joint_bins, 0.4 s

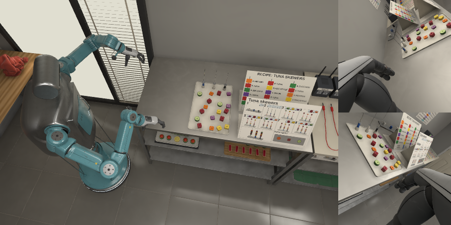R joints 69 38 -51 110 44 -96 52, 537 -184 220, 0 0 -100, 100 0 0, 96, tips 15 -12 123, 21 106 124, 4 106 125. L joints 83 54 -51 114 64 -97 49, 503 265 313, 0 0 -100, -100 0 0, 96, tips 15 12 123, 21 -106 124, 4 -106 125. Torso joints 354. Base. Camera 568 -854 1433, 6 52 -85, 98 -21 -6

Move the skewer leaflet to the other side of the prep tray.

128 127 128 128 128 127 128 255 128 128 128 128 128 128 128 128 128 128 129 128 128 128 129 128 255 128 128 128 128 128 128 128 128 128 128 151 32 133
